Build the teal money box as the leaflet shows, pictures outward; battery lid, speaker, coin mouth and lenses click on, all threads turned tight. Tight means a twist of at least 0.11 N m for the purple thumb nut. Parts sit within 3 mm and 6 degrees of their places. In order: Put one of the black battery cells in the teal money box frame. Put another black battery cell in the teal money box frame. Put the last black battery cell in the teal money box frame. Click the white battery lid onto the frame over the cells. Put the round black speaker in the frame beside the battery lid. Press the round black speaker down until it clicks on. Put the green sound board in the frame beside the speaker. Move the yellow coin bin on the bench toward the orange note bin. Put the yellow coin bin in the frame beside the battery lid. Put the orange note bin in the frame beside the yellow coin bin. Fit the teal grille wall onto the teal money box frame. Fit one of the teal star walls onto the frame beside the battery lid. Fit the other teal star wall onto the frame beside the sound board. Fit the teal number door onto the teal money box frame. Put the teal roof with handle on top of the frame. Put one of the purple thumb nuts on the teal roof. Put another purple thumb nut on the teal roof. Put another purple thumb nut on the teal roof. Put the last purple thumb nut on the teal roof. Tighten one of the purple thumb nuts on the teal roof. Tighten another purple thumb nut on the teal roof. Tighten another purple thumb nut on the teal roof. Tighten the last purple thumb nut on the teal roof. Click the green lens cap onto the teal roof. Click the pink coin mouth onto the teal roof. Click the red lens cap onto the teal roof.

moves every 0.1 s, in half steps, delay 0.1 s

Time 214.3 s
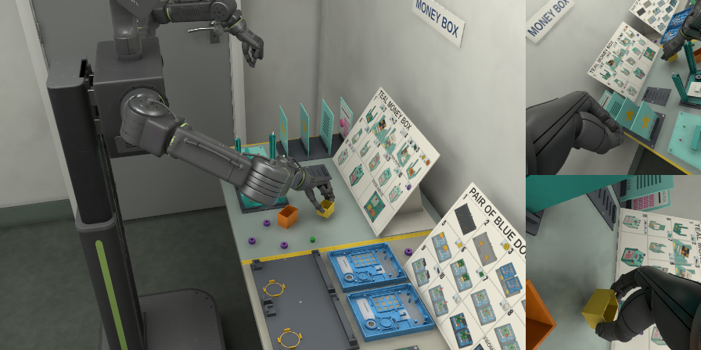C536 R541763582551580468554499584037t512512604i520562605m505562605r492536547l482535543e495689511 L487693683501600501405500530000t511467604i516460605m505463559r492466552l482467547e395662713

Li500498500
Li500498500
Li500498500
Li500498500
Li500499500
R499498496
hold
Li500498500
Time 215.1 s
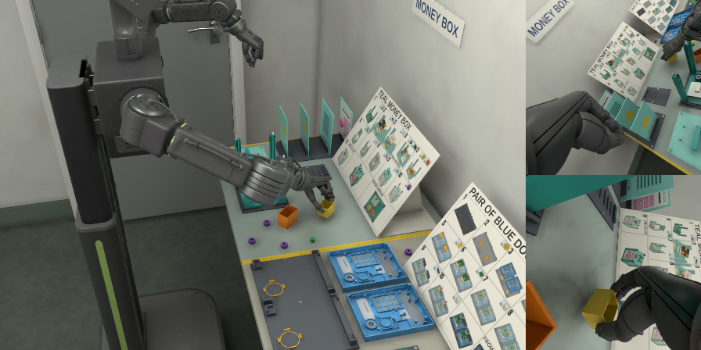C536 R541763582551580468554499584037t512512604i520562605m505562605r492536547l482535543e495689511 L487693683501600501405500530000t511467604i516460605m505463559r492466552l482467547e395662713

Li500498500
Li500498500
Li500498500
Li500498500
Li500498500
R498506497 Li500498500
R498516497502498499500 Li500498500
R498524497 Li500498500
R499524498 Li500498500
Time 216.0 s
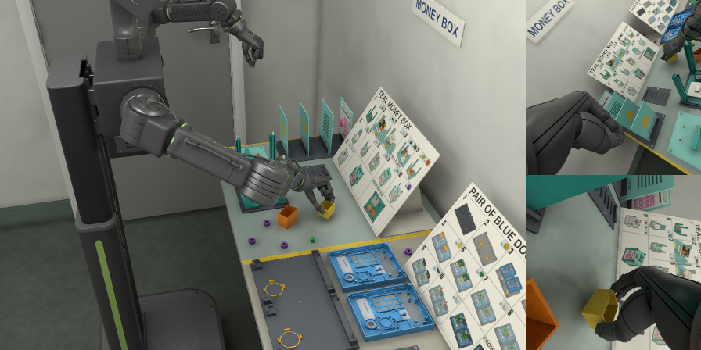C536 R541764581552580468554499584037t512512604i520562605m505562605r492536547l482535543e494691511 L487693683501600501405500530000t511467604i516460605m505463559r492466552l482467547e395662713

R499516498 Li500498500
Li500498500
Rt502517497 Li500498500
Li500498500
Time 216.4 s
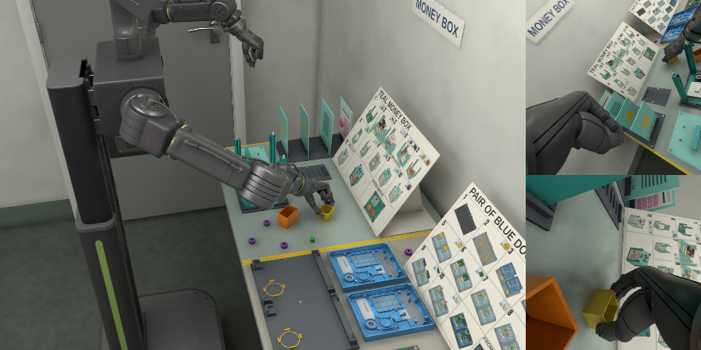C536 R541767581552580469553498585037t512512604i520562605m505562605r492536547l482535543e494692512 L487693683501600501405500530000t511467604i516460605m505463559r492466552l482467547e395662713

R499500498 Li500498500
Li500498500
Li500498500
Li500499500
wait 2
Li500498500
Rt502510499i500495499m500495498 Li500498500
Rt500502500i500499500m500499500 Li500498500
Rt500499500i500501500m500501500 Li500498500
Rt500499500i500502500m500502500 Li500498500
Rt500498500i500502500m500502500 Li500498500
Rt500498500i500503500m500503500 Li500498500
Rt501494500i500507500m500507500r500499502l500499502 Li500498500
Rt501497500i500507500m500507500r500499503l500499503 Li500498500
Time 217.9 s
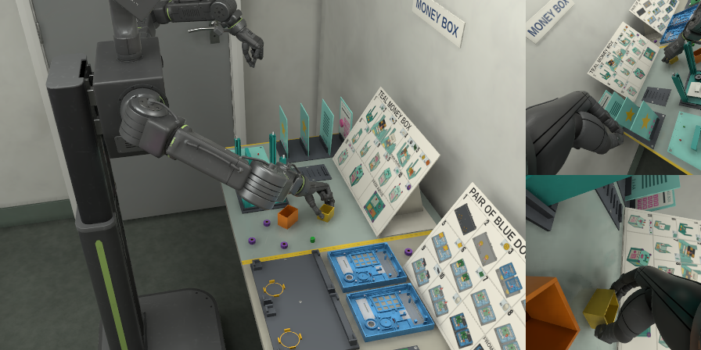C536 R541767581552580469553498585044t512509604i520565605m505565605r492536547l482535543e494692512 L487693683501600501405500530000t511467604i516460605m505463559r492466552l482467547e395662713

Rr500498506l501498505 Li500498500
Rt500501500l500499503 Li500498500
R499494498r500500503l500500503 Li500498500
R499484498r500500502l500500502 Li500498500
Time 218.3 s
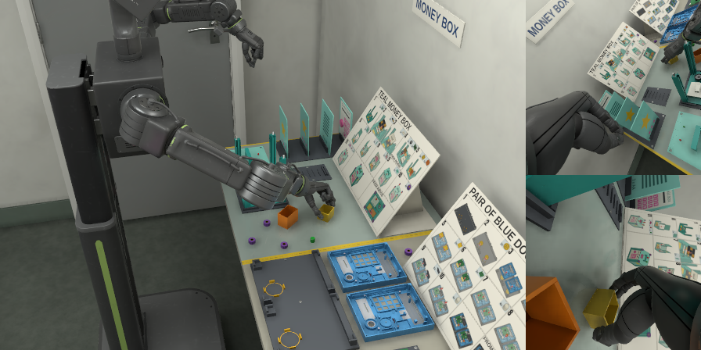C536 R541767581552580469553498585052t512507604i520571605m505571605r492534553l482533547e494692512 L487693683501600501405500530000t511467604i516460605m505463559r492466552l482467547e395662713

R499474498r500500502 Li500498500
R498472497 Li500498500
R498474497501500504500l500500501e508478497 Li500498500
R502480496505500514500r500500501 Li500498500
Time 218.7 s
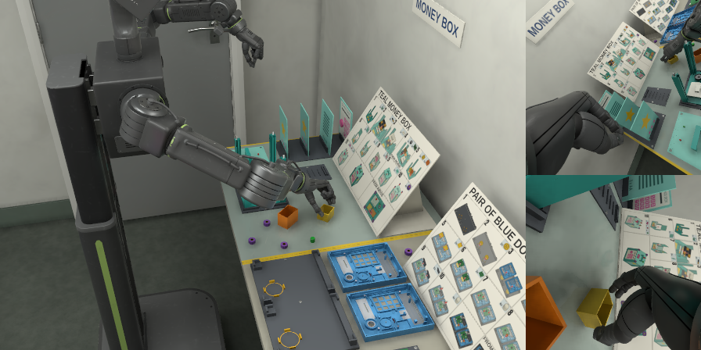C536 R541764581552580469553498585052t512507604i520571605m505572605r492534555l482533549e494690511 L487693683501600501405500530000t511467604i516460605m505463559r492466552l482467547e395662713

R508486494507500524500 Li500499500
R511488492511502534500
R513488491513502540500l501499501
R513486491515502543500 Li500498500
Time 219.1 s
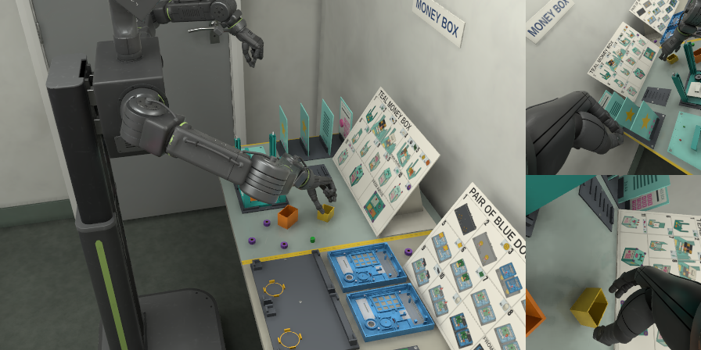C536 R542762581540587472554502584052t512507604i520571605m505572605r492534555l482533550e496684509 L487693683501600501405500530000t511467604i516460605m505463559r492466552l482467547e395662713

R513488491517502545500 Li500498500
R511488492517504545500 Li500498500
R513488491518506543500e515454514 Li500498500
R513488491517506542500e514462520 Li500498500
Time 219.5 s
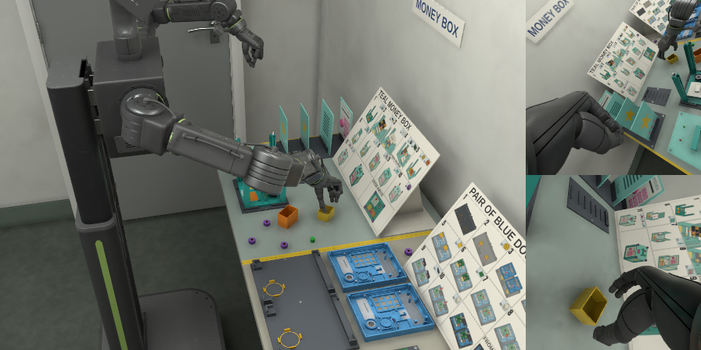C536 R543760580516597480553509584052t512507604i520571605m505572605r492534555l482532550e498677510 L487693683501600501405500530000t511467604i516460605m505463559r492466552l482467547e395662713

R516486491517506542500e510480518 Li500498500
R516488491515508543500e503502515 Li500498500
R513488494516508540500 Li500498500
R507490495515506536500 Li500498500
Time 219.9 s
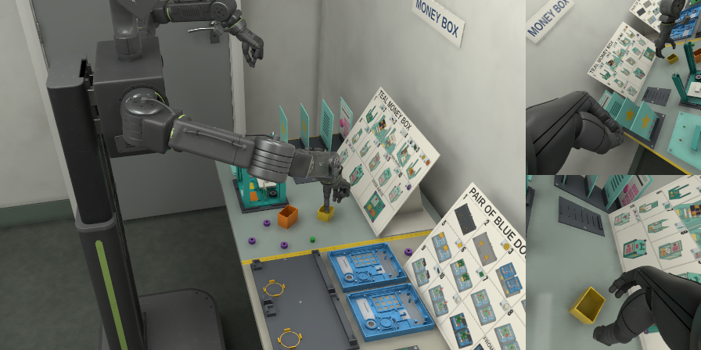C536 R546759579491599488554515583052t512507604i520571605m505572605r492534555l482532550e499676512 L487693683501600501405500530000t511467604i516460605m505463559r492466552l482467547e394662713

R502494496512504528500 Li500498500
R500496497 Li500498500
Li500498500
R499498498 Li500498500
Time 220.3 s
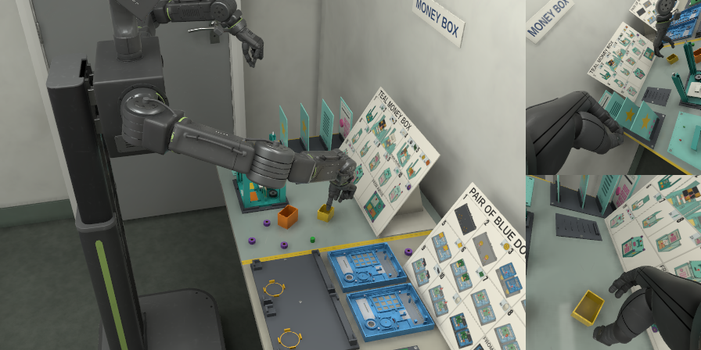C536 R546758578477597495553517583052t512507604i520571605m505572605r492534555l482532550e498679513 L487693683501600501405500530000t511467604i516460605m505463559r492466552l482467547e394662713

Li500498500
Li500498500
Li500498500
Li500498500
Li500498500
Li500498500
R494502499 Li500499500
R486514505500498500500
R480526509500496500500
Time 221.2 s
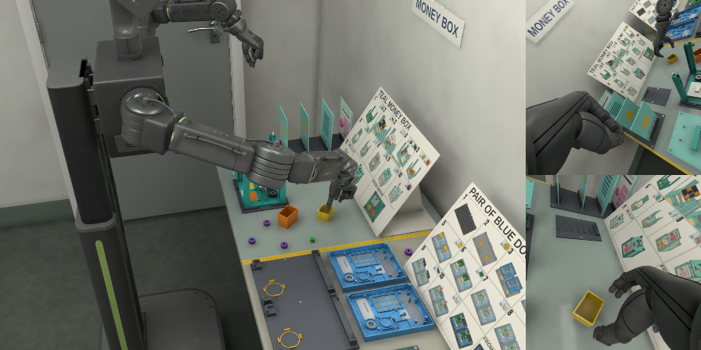C536 R546758579476597495553517583052t512507604i520571605m505572605r492534555l482532550e498679513 L487693683501600501405500530000t511467604i516460605m505463559r492466552l482467547e394662713

R478534510 Li500498500
R483534507 Li500498500
R490532502500498500500 Li500498500
R494528502 Li500498500
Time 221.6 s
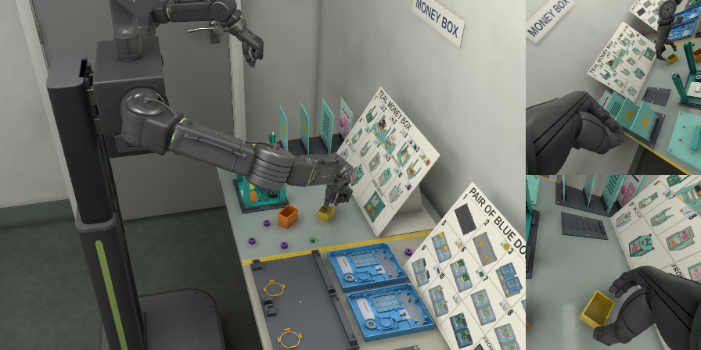C536 R543764580476597494552518584052t512507604i520571605m505572605r492534555l482532550e498683515 L487693683501600501405500530000t511467604i516460605m505463559r492466552l482467547e394662713

R497518500 Li500498500
Li500498500
Li500498500
Li500498500
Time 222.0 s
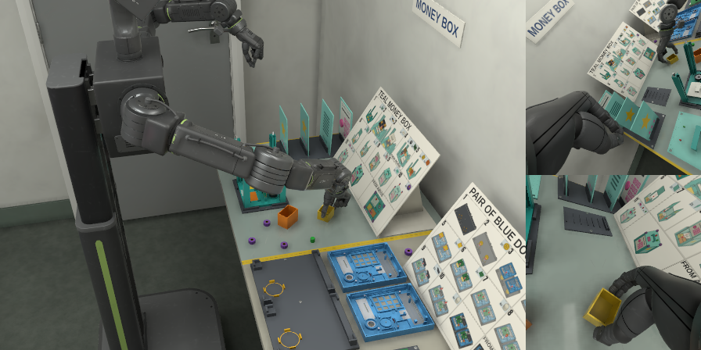C536 R543767580476597494551518584052t512507604i520571605m505572605r492534555l482532550e498684516 L487693683501600501405500530000t511467604i516460605m505463559r492466552l482467547e394662713

Rt500504500i500496500m500496500 Li500498500
Rt500505500i500495500m500495500 Li500498500
Rt500505500i500495500m500495500 Li500498500
Rt500505500i500495500m500495500 Li500498500
Rt500504500i500495500m500495500 Li500498500
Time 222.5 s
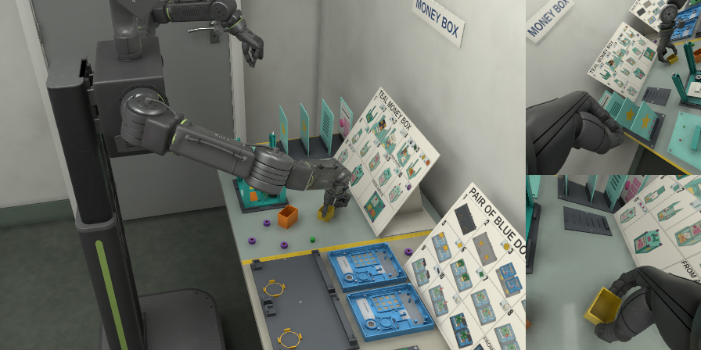C536 R543767580476597494551518584041t512512605i520565605m505566605r492534555l482532550e498684516 L487693683501600501405500530000t511467604i516460605m505463559r492466552l482467547e394662713

Rt500499500i500495500m500495500 Li500498500
Rt500503500i500499500m500499500 Li500498500
Rt501510499i500498500m500497499r500500498l500500498 Li500498500
Rt501517497i499496499m500496498 Li500498500
Rt501517497i499494499m500494498r500500497l501500498 Li500498500
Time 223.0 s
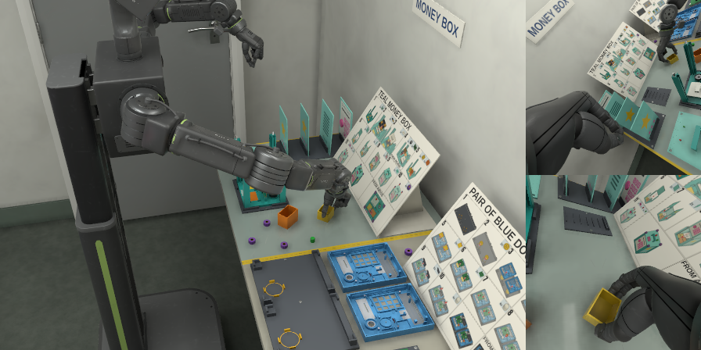C536 R543767580476597494551518584039t513512605i520564606m506565605r492534555l482532550e498684516 L487693683501600501405500530000t511467604i516460605m505463559r492466552l482467547e394662713

Rt501516497i499491498m499491498l501500498 Li500498500
Rr500500498 Li500499500
Rr500500498l500500498
Rr500500498l500500498
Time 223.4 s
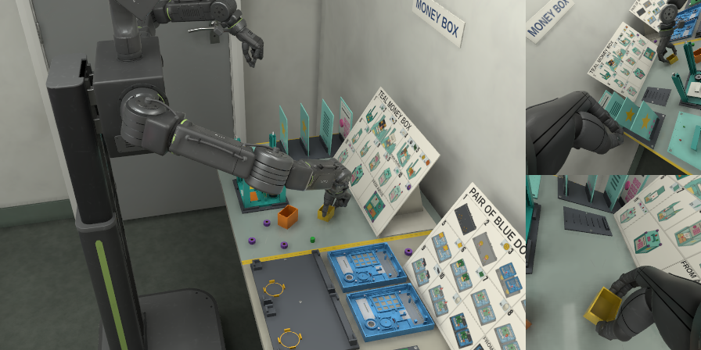C536 R543767580476597494551518584038t513514604i520564605m505564605r492534552l483532547e498684516 L487693683501600501405500530000t511467604i516460605m505463559r492466552l482467547e394662713

Li500498500
Rm500492498r500500498l500500498 Li500498500
Li500498500
Li500498500
Rr500501498l500501499 Li500498500
Li500498500
Li500498500
Li500498500
